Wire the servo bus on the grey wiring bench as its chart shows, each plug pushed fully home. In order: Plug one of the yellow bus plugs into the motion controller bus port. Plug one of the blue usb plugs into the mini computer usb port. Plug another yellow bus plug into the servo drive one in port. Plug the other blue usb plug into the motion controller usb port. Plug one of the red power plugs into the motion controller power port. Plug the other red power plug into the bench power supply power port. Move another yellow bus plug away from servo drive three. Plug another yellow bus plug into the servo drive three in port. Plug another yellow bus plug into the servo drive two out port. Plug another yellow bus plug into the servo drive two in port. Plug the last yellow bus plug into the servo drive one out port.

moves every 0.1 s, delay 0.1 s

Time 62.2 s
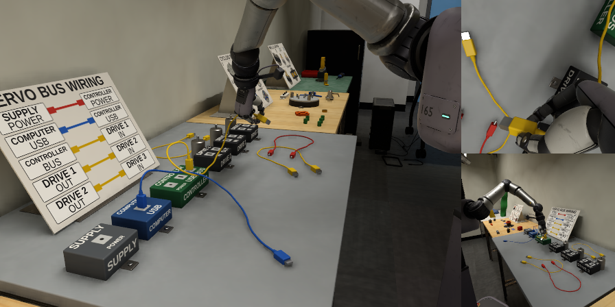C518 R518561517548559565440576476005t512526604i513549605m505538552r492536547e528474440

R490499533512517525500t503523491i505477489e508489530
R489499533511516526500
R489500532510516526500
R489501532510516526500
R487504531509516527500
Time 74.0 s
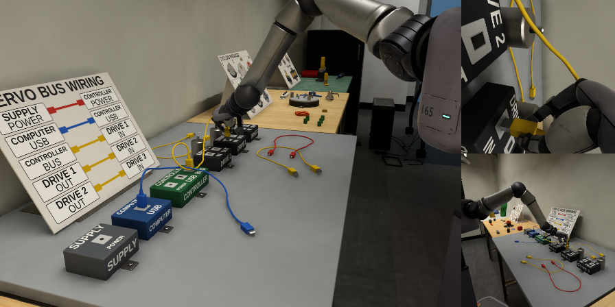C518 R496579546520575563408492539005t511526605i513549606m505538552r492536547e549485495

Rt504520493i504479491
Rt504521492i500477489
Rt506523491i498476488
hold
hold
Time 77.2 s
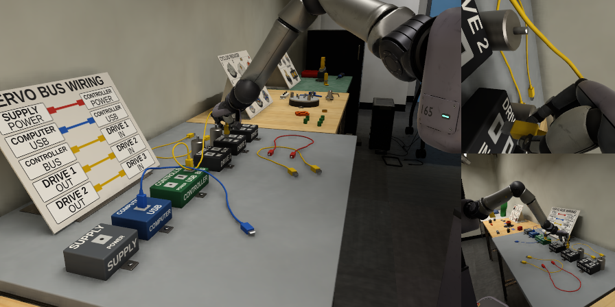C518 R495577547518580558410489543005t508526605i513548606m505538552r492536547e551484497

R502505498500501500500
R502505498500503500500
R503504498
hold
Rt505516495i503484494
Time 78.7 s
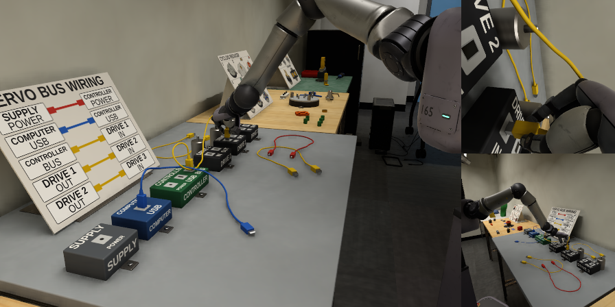C518 R496580546519580558412488546003t507528604i513549606m505538552r492536547e550486497

R505510499501504502500
R505510499501504502500i508462476
R505511498500504502500
R505512499500502501500
R505514499
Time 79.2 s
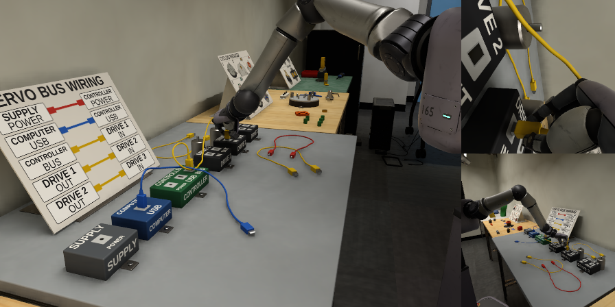C518 R496582546518579559415482550002t505530603i513550607m505538552r492536547e550489498

R506514499
hold
R505510500498499498500
R502506501497498497500
R502503501497497496500
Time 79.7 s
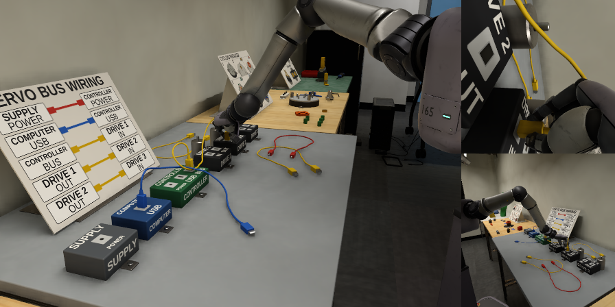C518 R496583546518579559415482550000t504532603i513551607m505538552r492536547e550491499

R501500501497497496500
R501499501498497496500
R500497500498497497500
hold
hold
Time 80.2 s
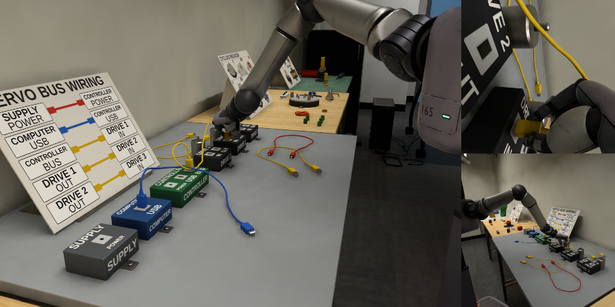C518 R496583546519580558412487546001t506530603i514551607m505538552r492536547e550489498

hold
Rt510533483
Rt509525489i505469484m500500502r500500501
Rt507507498i501489495m500499503r500498505
Rt507494501i499505499m500499508r500498507
Rt507492501i499507499m500499504r500500506
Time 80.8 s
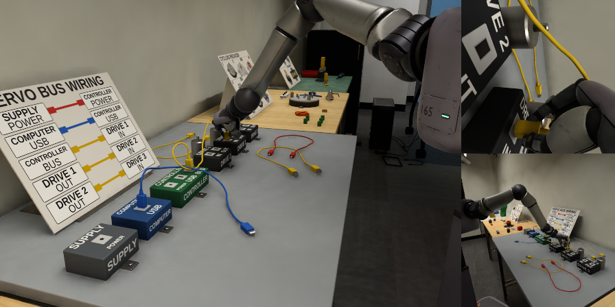C518 R496582546519580557412488546003t507528604i513551606m505537555r492534550e550488498

Rt506492501i499507499m500500502r500500506
Rt502495500m500500502
Rt500499500i500501500
R500497499t499500500i500501500
R497486491m500500502e501489495
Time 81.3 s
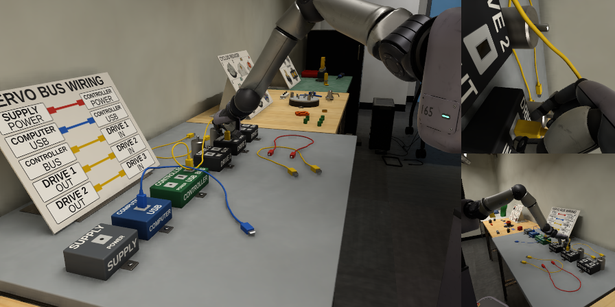C518 R496582546519580557412488546014t513521605i513558605m505536560r492534557e550488498

R495472482499499499500t500499500i500501500e501476489
R493459474496497498500t500499500e504463482
R494452469491495497500t500498500i500501500r500500499e506454475
R497450464484491495500e503446459
R501452458478488494500t500498500i500502500e496443439
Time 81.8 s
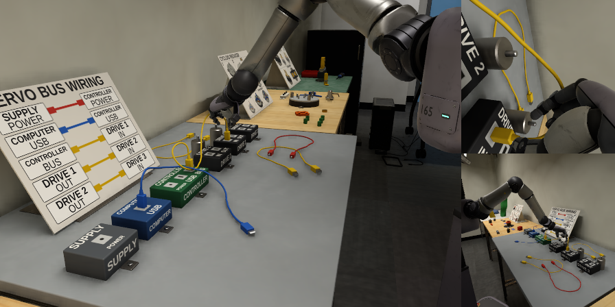C518 R494570538519583553410493543016t513519605i513559605m506536562r492534557e551477493

R503460445473485494500r500500499e478452415
R503471432470483494500t500498500i500502500e467469405
R502484423468482494500t500498500e470485419
R503495419467482494500t500498500i500502500e482494446
R505502420467482494500t500498500e495497475
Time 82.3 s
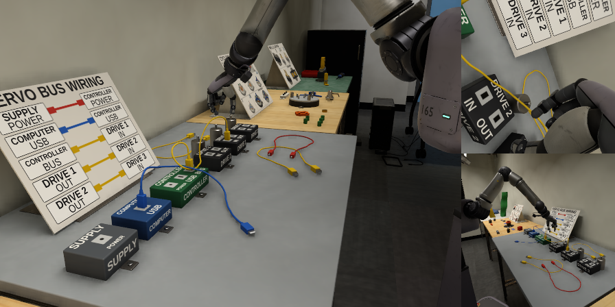C518 R494557508518597518402515516020t513517605i513562605m505537562r492534556e544459458

R507506421466483495500e502497494
R507508421466483496500e503499507
R506510420466483497500e501503515
R505512420466484498500e499508522
R505514420466484499500e495514528
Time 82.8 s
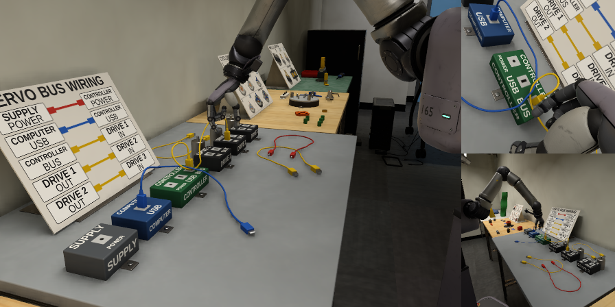C518 R497560477523595481403521486022t513515605i513563605m505537562r492534556e544458457

R505517422466486500500e491521532
R505519426467487501500e486529534
R505522435469489501500e483536534
R504525445473491502500e481541532
R504531457480494502500e480544527
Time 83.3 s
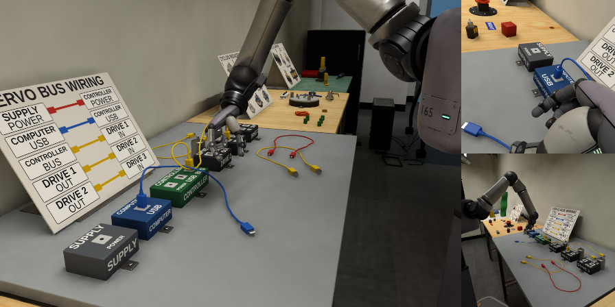C518 R499567446531578445409508460022t513515605i513563605m505537562r492534556e540467469

R504538468486497501500e480545521
R504541479e482543514
R504539487e485538509
R503526494499500501500
R502513497
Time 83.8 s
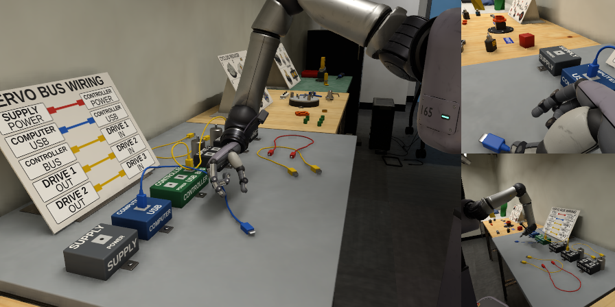C518 R500583434533568435411500455022t513515605i513563605m505537562r492534556e532484477

hold
hold
hold
R508499485503501501500
R516499472506502502500
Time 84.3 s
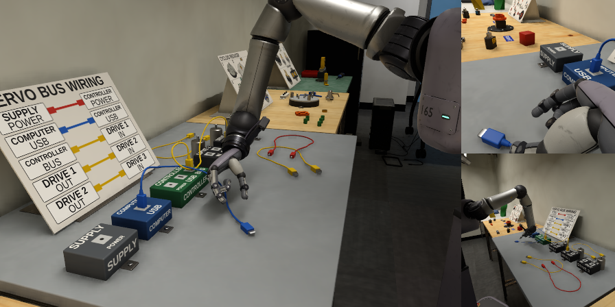C518 R501585433532569435410500456022t513515605i513563605m505537562r492534556e531487478

R519506468508502503500
R516514475507502503500
R510520486505501502500e495515503
R505522494
R502519498
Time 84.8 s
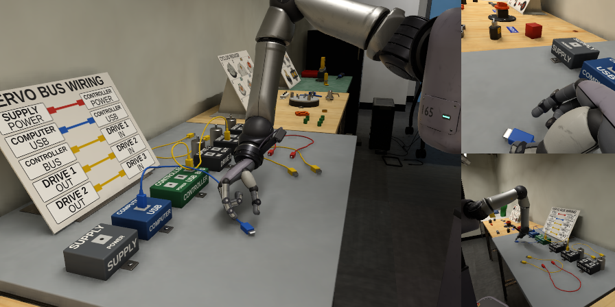C518 R506590424528575440409500458022t513515605i513563605m505537562r492534556e531490480

R501515499t500502500i500499500
R500510499t500507499i500494499r500500499
R500506499t500501500i500499500r500500499
Rr500500501
Rt500498500i500501500r500500501
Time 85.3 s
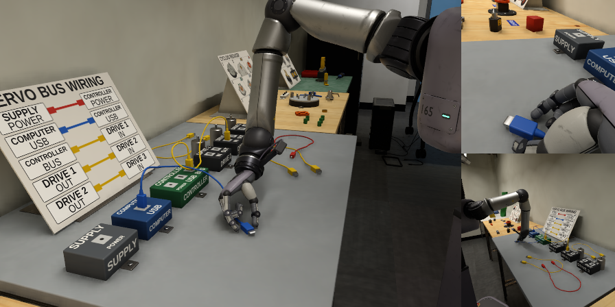C518 R506595424528575440409500458017t513519604i513561605m506537562r492534555e530494480

hold
Rt500504500i500496500
hold
Ri500496500
Rt499504500i500496500
Rt499504500i500496500
Rt499504500i500496500
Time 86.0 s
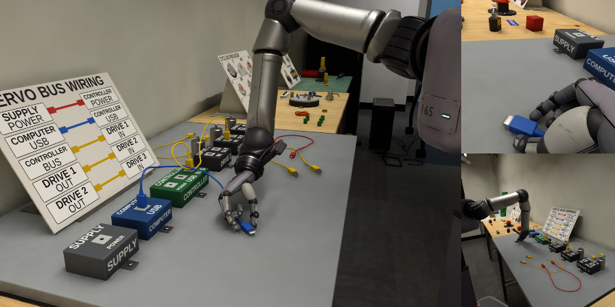C518 R506595424528575440409500458011t513523604i513556605m506537562r492534556e530494480

Rt499504500i500495500
Rt499504500i500495500
Rt499505500i500499500
Rt500508497i501492497r500500499
Rt501517494i503483494m500500497r500500497
Rt501519492i503480492
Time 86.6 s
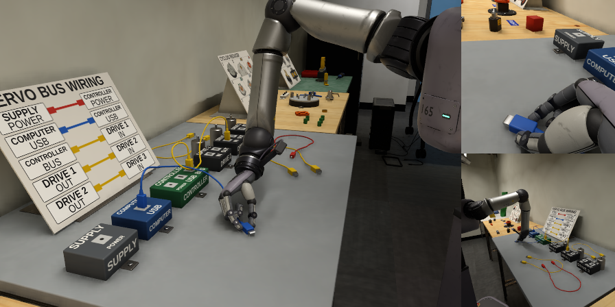C518 R506595424528575440409500458005t514527605i513552605m506537562r492534555e530494480

Rt500512496i502487496r500500497
Rt500510496i502489496m500500497
Rt500509497i501491497r500500498
Rm500500497r500500498
Rm500500497r500500498
hold
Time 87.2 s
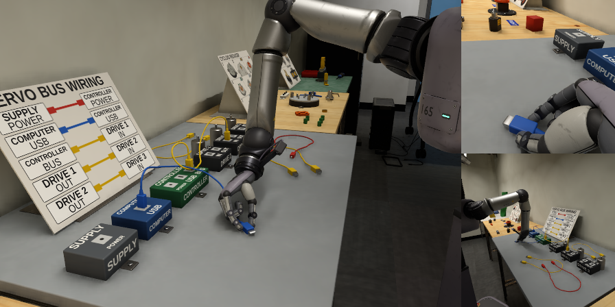C518 R506595424528575440409500458005t513527604i513551605m506537556r492534551e530494480

Rm500500498r500501498
R501500499m500500498e509507516
Rm500501498r500501498e518515530
Re526521540
Rr500501499e527524538
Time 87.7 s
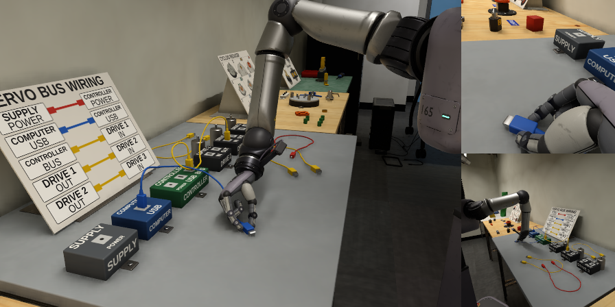C518 R506595424528575440409500458005t513527604i513552605m506537553r492535548e532496484

Rt501511497i502490497e525524531
Rt501513496i502488496e523521526
Rt501515495i503485495e520521520
Rt501512496i502488496e517517516
Rt500509497i501491497e514516512
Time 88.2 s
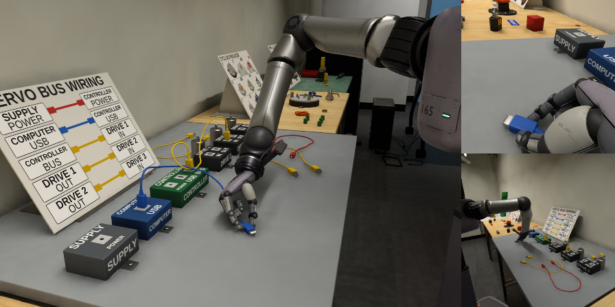C518 R506595424528575440409500458005t514527604i514552605m506538553r492536547e544507498

R500499499t500510497i501490496e512513510
Rt500509498i501491497e510512508
Re509510507
hold
Rt500509497
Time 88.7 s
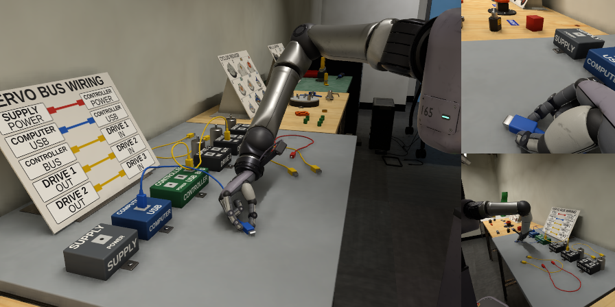C518 R506595424528575440409500458005t514527604i513552605m506538553r492536547e547511501

hold
hold
hold
hold
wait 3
R499488501e508498506
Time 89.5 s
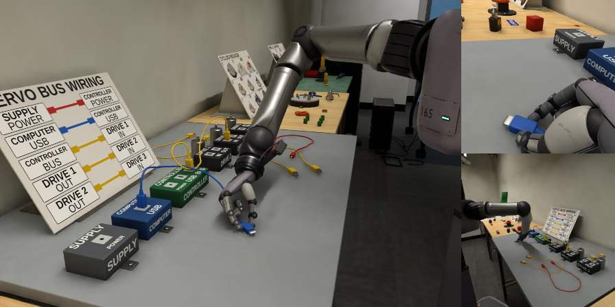C518 R506595424528575440409500458005t513527604i513552605m506538553r492536547e548512502

R498476502e516496511
R497466502503500499500e518489510
R498465502507499497500e515485508
R497463501513499495500t501510497i501490497e511481505
R495462503521500493500t502513496i502487496e508484503
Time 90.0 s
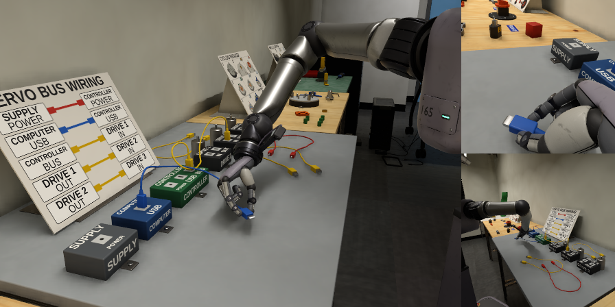C518 R506586425529576442410502457005t513527604i513552605m506538553r492536547e553509505

R492461507527502493500t502516494i502484494
R488460512532504494500t502518494i503482493
R485461517533505496500t502520493i504481492
R483466522534506497500t502521492i504480491
R481473527533507498500t502520492i501479491e485459476
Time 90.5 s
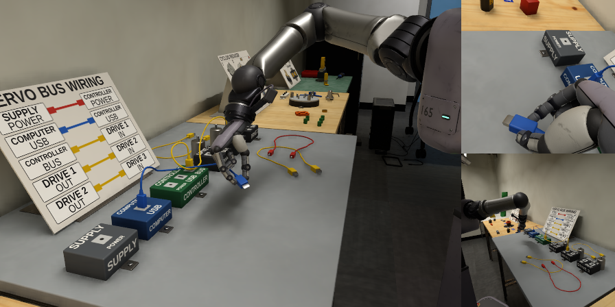C518 R502570429536589472410525464004t514528604i516552605m506538553r492536547e553497503

R480480531533508499500t504520492i499479490e484463474
R479486534533509501500
R478492535533510503500
R477497535532510505500
R477500535531510507500t505520492i502480491
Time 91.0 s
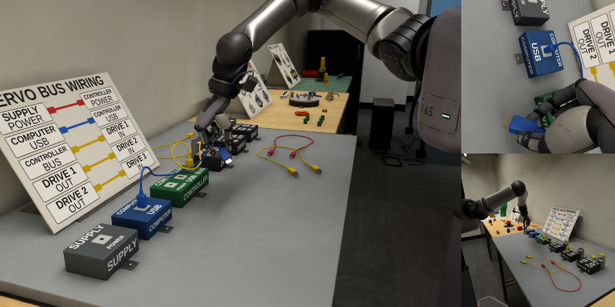C518 R494562444535593512407537491004t512528604i515551605m506538553r492536547e546481492

R476503534531511509500e478486464
R475506533530512511500e475493462
R473509528528511513500e473500460
R474513523526510513500e471508461
R475515517523509513500e471517466
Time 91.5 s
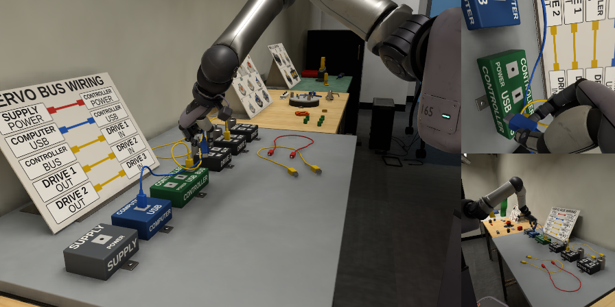C518 R483563460529584546405522520004t516528604i513551605m506538553r492536547e537475476

R478517512519508511500e473519467
R478518509513505509500e477520470
R477521508508503505500t500520492e481521477
R480518507t498514495i502486495
R488512504t498512496i502489496
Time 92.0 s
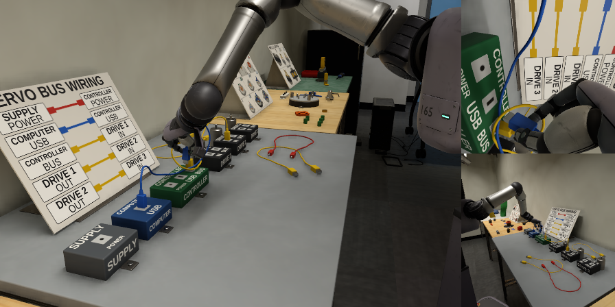C518 R472570466523573564406501533004t516528604i513551605m506538553r492536547e526483463

Rt499514495i503486495
R500500499t499508497i501491497
Ri501491497
hold
hold
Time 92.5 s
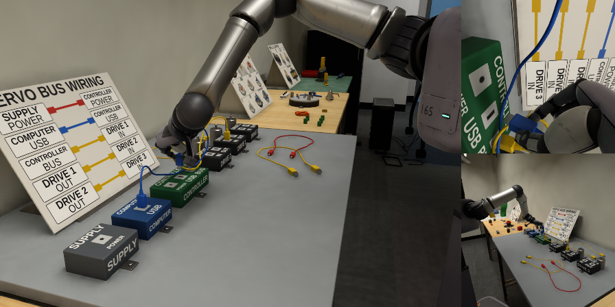C518 R469574467523573565406500534005t515527604i513552605m506538553r492536547e524486461

hold
R501504499503496497500
R501508498506493493500
R501508498506493493500
R501504498504496496500
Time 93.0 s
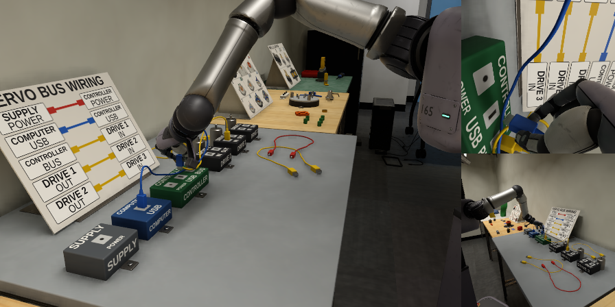C518 R469575468523570567405502530005t514527604i513551605m506538553r492536547e524487460

hold
hold
hold
R501501500
R500503501500502500500
R500505501
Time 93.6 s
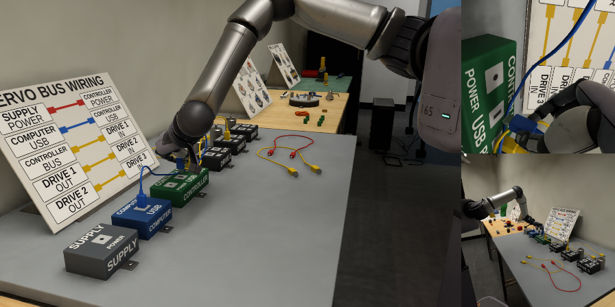C518 R469576467523567570404505527005t514527604i513551605m506538553r492536547e523488459

R500506500
R501506500
R501506499
R502506499500501501500
R503506499500502501500
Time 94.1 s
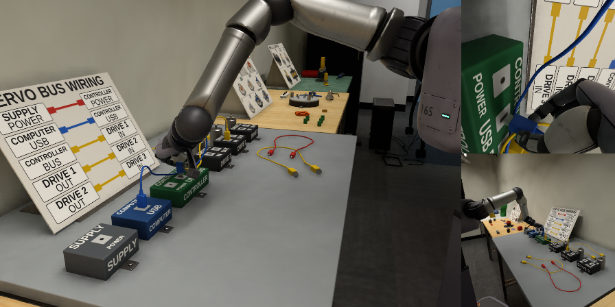C518 R468579468525567570404505529005t514527604i513551605m506538553r492536547e522490458

R503504499500503500500t499509497
R503503499t500511497i502488496
Rt501512497i503485495
Rt501514496i503483494
R503502499500500500500t502516494i503481492
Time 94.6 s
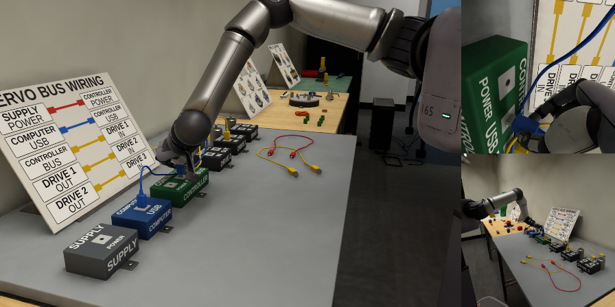C518 R469580468526567569405504532004t513528604i513553605m506538553r492536547e521491457

Rt502518493i503479491
Rt502519493i504478491
hold
Rt503518493
hold
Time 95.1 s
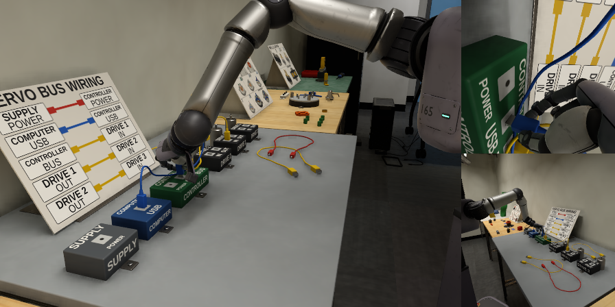C518 R469580468526567569405504532004t511529604i515552605m506538553r492536547e521491457

Rt506519493
hold
hold
hold
hold
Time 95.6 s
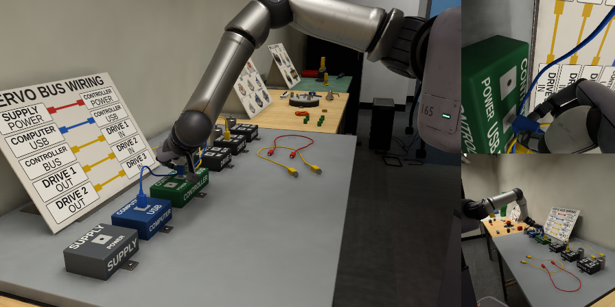C518 R469580468526567569405504532004t513528604i514552605m506538553r492536547e521491457

R501497500
R501492500
R501488500
R500486499t503514495i501485494
R500489499t502508497i499491497
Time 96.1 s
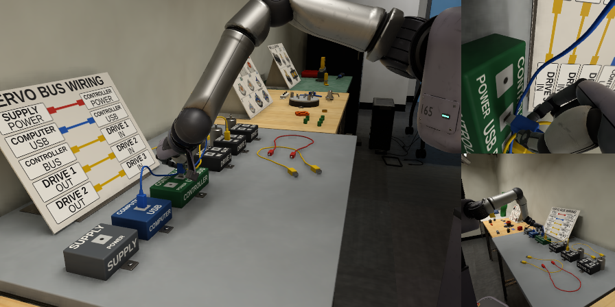C518 R469578468526567569405504532004t514528604i515551605m506538553r492536547e522489457

Ri500491497
hold
hold
hold
R501500498500497497500
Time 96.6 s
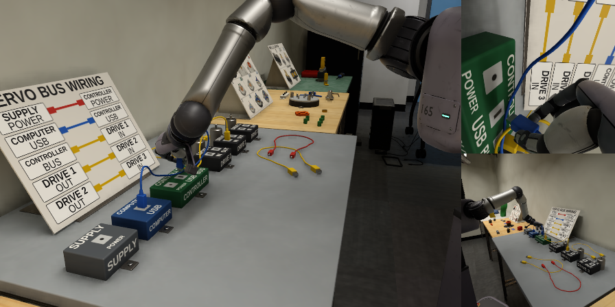C518 R469576468526567569405504532006t515526604i513551605m506538553r492536547e522488458

R501500497500493493500e501501505
R501500497500490491500
R501500497500490490500
R501500498500492493500
Rt499510497
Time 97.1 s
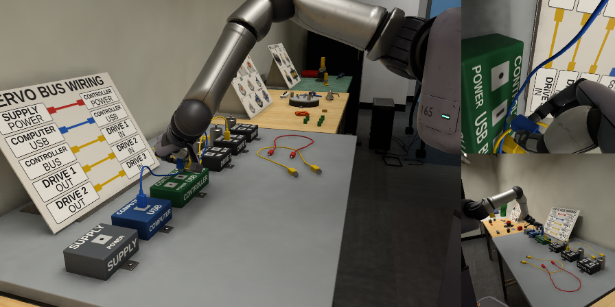C518 R469576467526565572403513523006t515526604i513551605m506538553r492536547e523488459

R501499499
hold
hold
hold
R500500500499500501500
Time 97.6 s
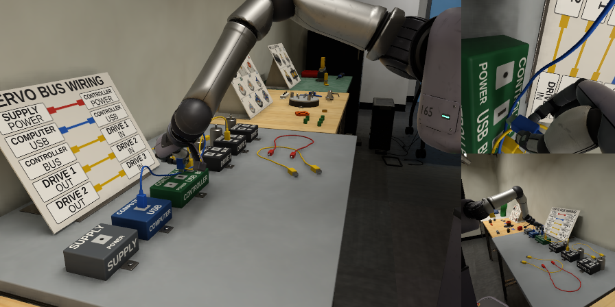C518 R469577467525564573403516519005t514527604i513552605m506538553r492536547e523488459

R500501501498501502500
R499503503497501503500
R500504502
R500505501498500501500
R501506500
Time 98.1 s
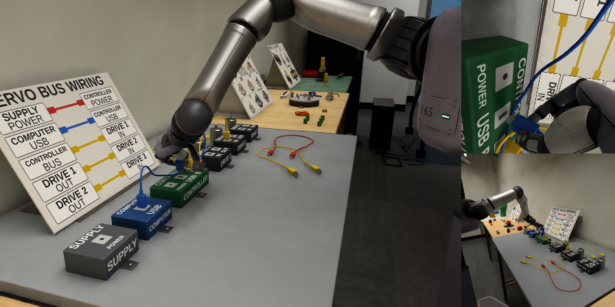C518 R468578468524567570403514519005t514527604i513552605m506538553r492536547e523488461

R501506500
R502506499500501500500
R503505499500502501500
R504504498500503501500i502490497
R504504499500502500500t501512497i502488496
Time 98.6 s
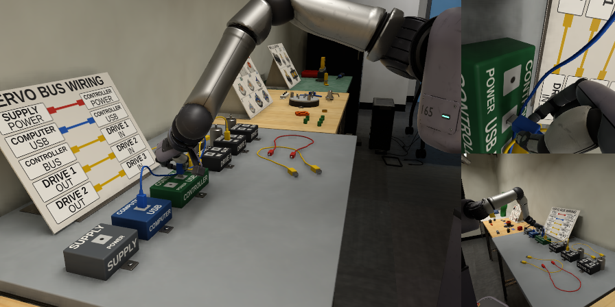C518 R468580468524567570403514520005t513527604i513552605m506538553r492536547e523490460

Rt502515496i503485495
R502502500t502517494i503483493
Rt502519493i503481492
Rt503520492i504479491
Rt503522491i504477490
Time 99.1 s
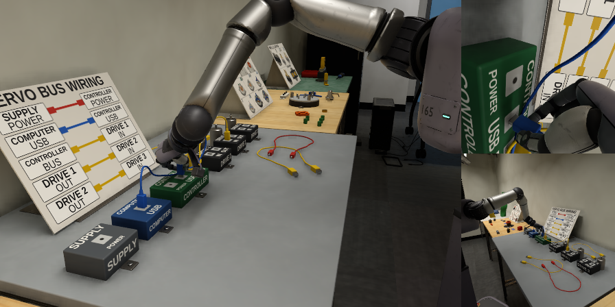C518 R469581468525567569403514522004t513528604i513552605m506538553r492536547e522490460

R503502499500502500500t505531484i507469483
R503502498500504501500t504532483i507468482
R504504498500504501500
R504506498501504501500t504531484
R504509499501503502500
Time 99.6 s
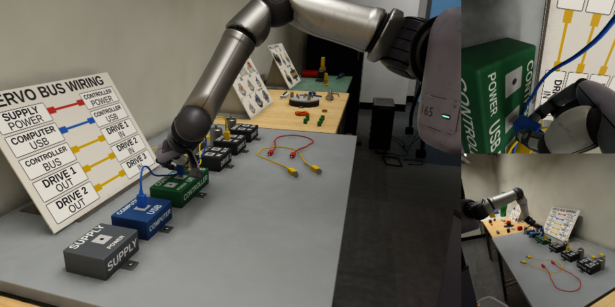C518 R469581467527568569404512526003t513529604i513552605m506538553r492536547e522491459

R505510499501504502500t504530484
R505512500500503502500
R505513501500503501500
R506513501
hold
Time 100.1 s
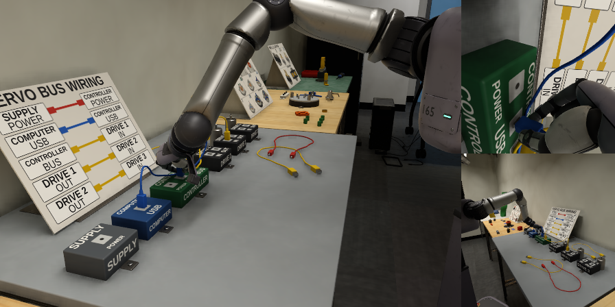C518 R469583467526568569405507530003t511530603i513553605m506538553r492536547e521493457

R505508500499499497500
R504506500499498496500
R503504500498497495500
R503502500498497496500
R502500500498497496500
